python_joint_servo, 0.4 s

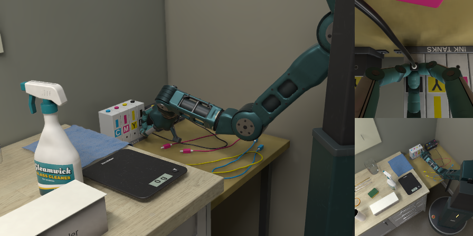R joints -56 33 72 -40 -83 -33, 509 471 51, 60 58 -56, -40 82 42, 2, tips 0 -12 151, 12 7 151, -1 1 144. Torso joints 602. Base. Camera -862 482 607, 93 -9 -36, -11 -99 -3
arm.servo_j([-0.985, 0.581, 1.262, -0.702, -1.447, -0.578])
arm.gripper.move(0.002)
arm.move_thumb(0.000, -0.012, 0.151)
arm.move_index(0.012, 0.007, 0.151)
arm.move_middle(-0.001, 0.001, 0.144)
torso.move(0.602)
base.move(0.000, 0.000, 0.000)

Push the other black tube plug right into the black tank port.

arm.servo_j([-0.983, 0.605, 1.205, -0.704, -1.418, -0.557])
arm.gripper.move(0.015)
arm.move_thumb(0.000, 0.006, 0.139)
arm.move_index(-0.012, -0.007, 0.133)
arm.move_middle(0.013, -0.008, 0.133)
